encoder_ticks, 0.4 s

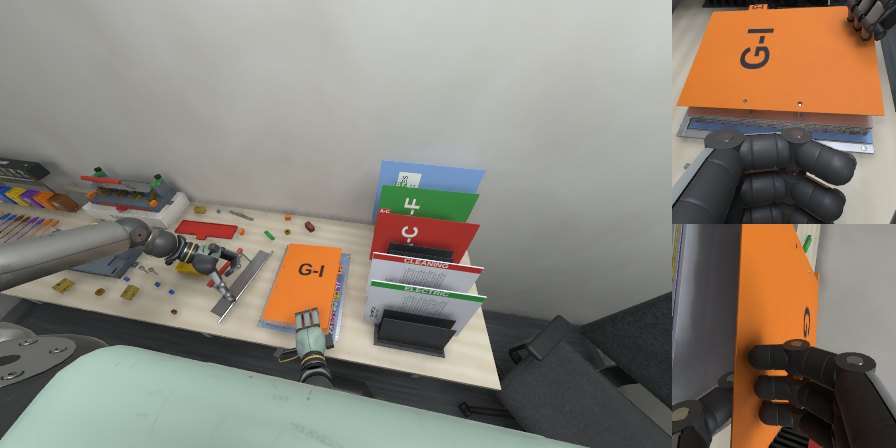R joints -14 5 -72 96 52 -11 -9, 344 141 99, 86 35 -38, 32 20 92, 0, tips 0 -23 145, 23 -12 128, 0 -12 128, -23 -12 128. L joints 39 82 -73 93 -38 40 104, 419 365 153, 14 -76 -63, -99 -7 -14, 55, tips 0 94 133, 23 22 98, 0 22 98, -23 22 98. Torso joints 855. Base. Head 10 50. Camera 128 17 797, 63 11 -77, 17 -98 0
1886,2105,1228,3139,2634,1926,1946,0,0,-23,145,23,-12,128,0,-12,128,-23,-12,128,2494,2975,1215,3101,1613,2498,3227,55,0,94,133,23,22,98,0,22,98,-23,22,98,855,0,0,2048,2163,2617

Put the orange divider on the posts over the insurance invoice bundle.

1887,2101,1232,3113,2626,1939,1963,0,0,6,131,23,-20,123,0,-20,123,-23,-20,124,2494,2975,1215,3101,1613,2498,3227,54,0,94,133,23,22,98,0,22,98,-23,22,98,855,0,0,2048,2162,2616
